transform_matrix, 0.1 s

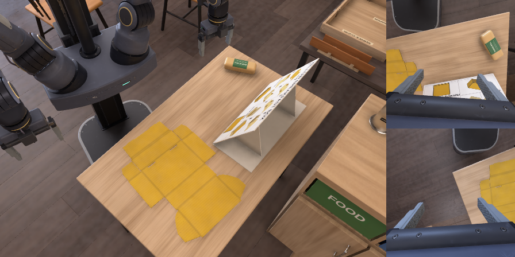R 434 -296 323, 0 0 -100, 0 100 0, 110. L 335 384 279, 0 0 -100, 0 100 0, 110. Base. Camera 1025 -156 1086, -45 29 -85, 54 84 0
right matrix: -1.000 0.000 -0.003 0.434 0.000 1.000 0.000 -0.296 0.003 0.000 -1.000 0.323; gripper: 0.110
left matrix: -1.000 0.000 -0.003 0.335 0.000 1.000 0.000 0.384 0.003 0.000 -1.000 0.279; gripper: 0.110
base: 0.000 0.000 0.000

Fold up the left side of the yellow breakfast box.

right matrix: -1.000 -0.009 -0.003 0.439 -0.009 1.000 0.000 -0.284 0.003 0.000 -1.000 0.309; gripper: 0.101
left matrix: -1.000 -0.009 -0.003 0.343 -0.009 1.000 -0.001 0.372 0.003 0.000 -1.000 0.269; gripper: 0.100
